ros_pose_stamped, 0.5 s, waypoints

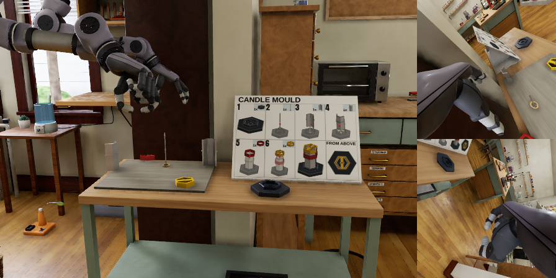R 316 -366 297, 3 -48 -88, 100 7 0, 6, tips 16 32 109, 22 62 109, 5 44 74, -11 40 66, -27 38 59. L 300 225 242, 0 0 -100, -100 0 0, 96, tips 15 12 123, 26 -105 124, 5 -106 125, -16 -106 122, -40 -102 103. Base. Camera 523 -1214 443, -5 97 -24, 100 5 -2
right_pose: {position: {x: 0.3163, y: -0.3658, z: 0.2965}, orientation: {x: 0.661, y: 0.707, z: -0.171, w: 0.182}}
right_gripper: {position: 0.0060}
right_thumb: {thumb_x: 0.0158, thumb_y: 0.0316, thumb_z: 0.1087}
right_index: {index_x: 0.0222, index_y: 0.0616, index_z: 0.1095}
right_middle: {middle_x: 0.0050, middle_y: 0.0436, middle_z: 0.0744}
right_ring: {ring_x: -0.0113, ring_y: 0.0399, ring_z: 0.0659}
right_little: {little_x: -0.0271, little_y: 0.0378, little_z: 0.0594}
left_pose: {position: {x: 0.3004, y: 0.2246, z: 0.2417}, orientation: {x: 0.707, y: -0.707, z: 0.001, w: 0.000}}
left_gripper: {position: 0.0960}
left_thumb: {thumb_x: 0.0150, thumb_y: 0.0119, thumb_z: 0.1231}
left_index: {index_x: 0.0259, index_y: -0.1054, index_z: 0.1244}
left_middle: {middle_x: 0.0050, middle_y: -0.1062, middle_z: 0.1253}
left_ring: {ring_x: -0.0161, ring_y: -0.1063, ring_z: 0.1217}
left_little: {little_x: -0.0397, little_y: -0.1020, little_z: 0.1032}
base: {forward: 0.0000, left: 0.0000, turn_left: 0.000}

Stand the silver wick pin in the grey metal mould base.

right_pose: {position: {x: 0.3151, y: -0.3671, z: 0.2966}, orientation: {x: 0.662, y: 0.708, z: -0.169, w: 0.179}}
right_thumb: {thumb_x: 0.0158, thumb_y: 0.0317, thumb_z: 0.1087}
right_index: {index_x: 0.0221, index_y: 0.0618, index_z: 0.1097}
right_middle: {middle_x: 0.0050, middle_y: 0.0437, middle_z: 0.0742}
right_ring: {ring_x: -0.0113, ring_y: 0.0399, ring_z: 0.0652}
right_little: {little_x: -0.0271, little_y: 0.0377, little_z: 0.0596}
left_pose: {position: {x: 0.2993, y: 0.2232, z: 0.2411}, orientation: {x: 0.707, y: -0.707, z: 0.000, w: 0.000}}
base: {forward: -0.0783, left: -0.0599, turn_left: 0.269}
